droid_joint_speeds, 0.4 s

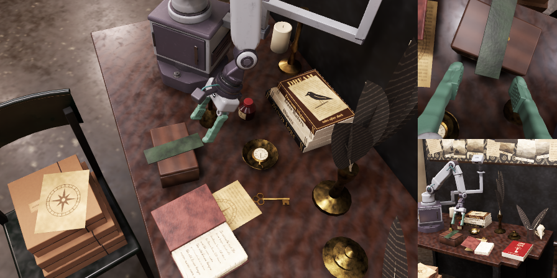R joints -50 42 128 -71 29 -21, 290 195 129, 35 -29 -89, -64 -77 0, 63. Camera 776 460 836, -52 -27 -81, -46 89 0

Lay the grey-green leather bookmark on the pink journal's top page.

[0.09, 0.29, -0.03, -0.55, -0.06, 0.54, 0.42]
